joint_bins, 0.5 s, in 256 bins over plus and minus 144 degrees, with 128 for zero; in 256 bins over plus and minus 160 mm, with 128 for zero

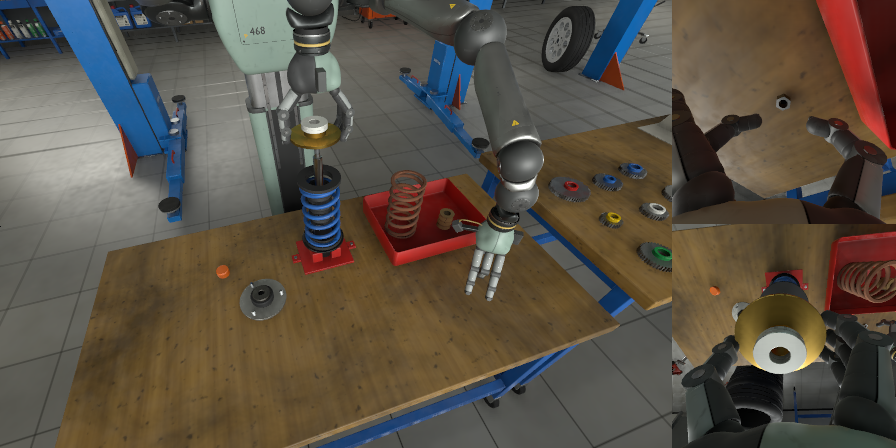R joints 125 11 -108 108 -69 29 98, 445 1 378, 0 -1 -100, 1 100 -1, 97, tips 0 -62 145, 23 48 147, 0 53 147, -23 47 147. L joints 80 28 -121 46 -57 17 78, 639 360 44, 0 0 -100, -78 62 1, 47, tips 0 33 129, 23 -103 129, 0 -31 130, -23 -103 129. Torso joints 770. Base. Camera 990 -126 686, -67 20 -72, 30 95 -2

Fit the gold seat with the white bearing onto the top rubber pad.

127 128 127 128 129 127 128 167 128 128 128 128 128 128 128 128 128 128 128 128 128 128 128 128 128 128 128 96 128 128 128 128 128 128 128 128 128 128 128 128 127 128 128 128
